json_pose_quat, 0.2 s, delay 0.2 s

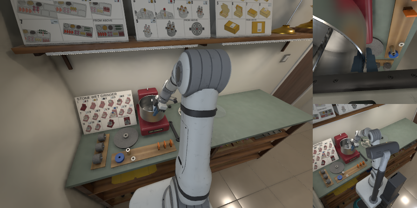R 520 -3 218, 8 40 -91, -100 3 -8, 6. Base. Camera 6 127 731, 75 -21 -63, -27 -96 0
{"arm": {"position": [0.520, -0.003, 0.218], "rotation": [0.173, -0.688, 0.695, 0.117], "gripper": 0.006}, "base": [0.000, 0.000, 0.000]}

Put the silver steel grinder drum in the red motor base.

{"arm": {"position": [0.521, -0.004, 0.202], "rotation": [0.178, -0.688, 0.695, 0.109], "gripper": 0.000}}
